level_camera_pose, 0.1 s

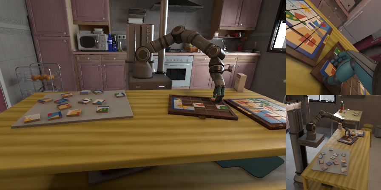R 354 249 681, -2 100 6, -17 5 -98, 46, tips 12 8 104, 18 66 105, 3 67 105. Base. Camera 1095, 1 33 94, 100 -2 0
R588562420498600506483505402046t500500500i500500500m500500500 B500500500

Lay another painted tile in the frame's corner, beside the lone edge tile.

R588558420498600506483505402051t500499500i500504500m500504500
